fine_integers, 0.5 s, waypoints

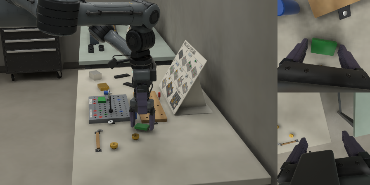R 401 -355 307, 0 0 -100, 0 -100 0, 94. L 422 84 23, 0 0 -100, 90 -43 0, 80. Base. Camera 349 -1533 793, 3 93 -35, 100 -4 -2
40111,-35504,30716,31413,-11,-6,9400,42188,8437,2332,26563,16738,-37,7998,0,0,0

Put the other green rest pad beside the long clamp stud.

40113,-35502,30718,31415,-11,-6,9400,42255,8486,2330,26562,16737,28,3447,8,0,1
